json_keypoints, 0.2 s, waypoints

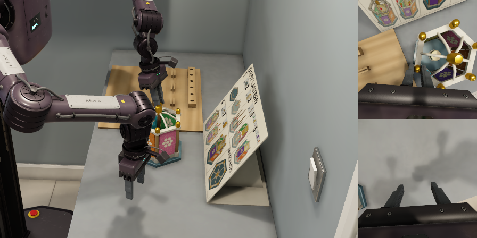R 481 -232 96, -1 0 -100, -19 -98 0, 64. L 469 145 148, 26 -8 -96, -27 -96 0, 15. Base. Camera 768 -1345 1123, -13 82 -57, 98 18 4
{"right": {"points": [482.1, -232.1, 215.5, 489.4, -190.8, 95.6, 473.2, -272.7, 95.5]}, "left": {"points": [438.1, 154.0, 263.2, 463.9, 127.9, 147.6, 473.5, 161.8, 147.5]}, "base": [0.0, 0.0, 0.000]}

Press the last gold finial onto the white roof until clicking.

{"right": {"points": [482.6, -231.9, 215.0, 489.8, -190.7, 95.0, 473.6, -272.7, 95.0]}, "left": {"points": [438.1, 153.2, 261.1, 458.7, 110.8, 145.3, 477.8, 178.5, 145.3]}, "base": [0.2, -0.2, 0.000]}
